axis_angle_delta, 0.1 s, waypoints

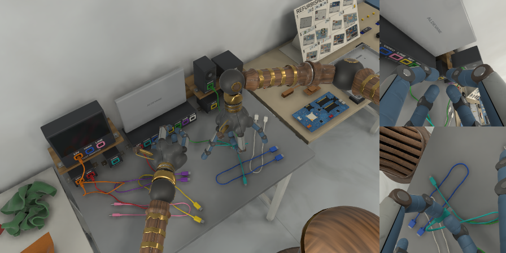R 577 42 155, -27 9 -96, 91 -30 -28, 7, tips 0 -13 162, 123 0 175, 0 14 161, -116 0 177. L 747 214 199, 78 -58 -25, 38 11 92, 24, tips 0 22 179, 22 0 179, 0 -22 179, -22 0 179. Base. Camera 87 520 1184, 52 -31 -80, -56 -83 -5

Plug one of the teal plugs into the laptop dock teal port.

right position: 1.1 -0.6 0.5; rotation: 0.23 0.44 -0.87 12.7; gripper: 0.0; thumb: 0.0 0.9 -0.7; index: 0.7 0.0 -0.4; middle: 0.0 -1.6 -1.1; ring: -0.1 0.0 0.0
left position: -0.1 0.1 0.0; gripper: 2.4; thumb: 0.0 0.0 0.0; index: 0.0 0.0 0.0; middle: 0.0 0.0 0.0; ring: 0.0 0.0 0.0
base: 0.0 0.0 0.0
